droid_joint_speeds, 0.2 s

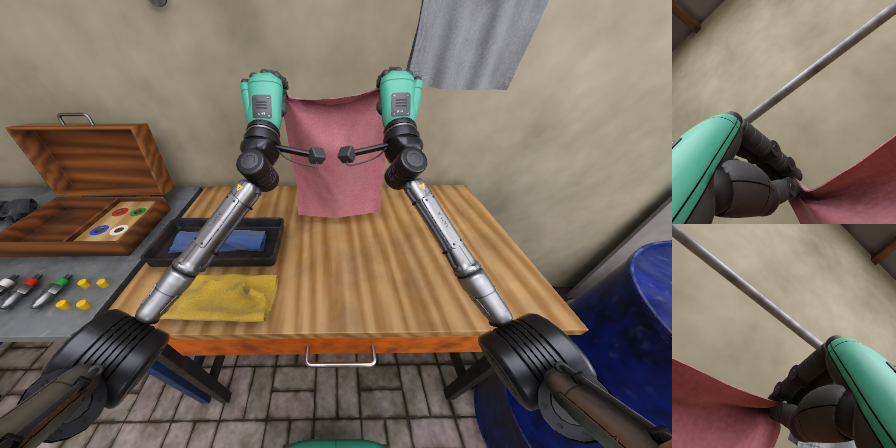R joints 47 12 -28 94 -65 -28 79, 701 -102 1211, 100 1 -8, 8 1 100, 0, tips 15 46 124, 22 53 126, 4 49 126, -13 47 121, -28 49 109. L joints 49 19 -32 95 -63 -32 83, 699 118 1208, 100 -1 -9, -9 0 -100, 0, tips 17 -44 125, 23 -54 127, 7 -46 125, -13 -47 122, -28 -49 110. Torso joints 250. Base. Head 0 34. Camera 140 0 1311, 75 0 -66, 0 -100 0

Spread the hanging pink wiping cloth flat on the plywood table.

[0.39, 0.09, -0.22, -0.43, 0.45, -0.11, -0.06, 1.00, 0.000, 0.000, 0.000, 0.000, 0.000, 0.000, 0.000, 0.000, 0.000, 0.000, 0.000, 0.000, 0.000, 0.000, 0.000, 0.26, -0.11, -0.03, -0.45, 0.23, 0.09, -0.09, 1.00, 0.000, 0.000, 0.000, 0.000, 0.000, 0.000, 0.000, 0.000, 0.000, 0.000, 0.000, 0.000, 0.000, 0.000, 0.000, -0.004, 0.000, 0.000, 0.00, 0.00, 0.00]
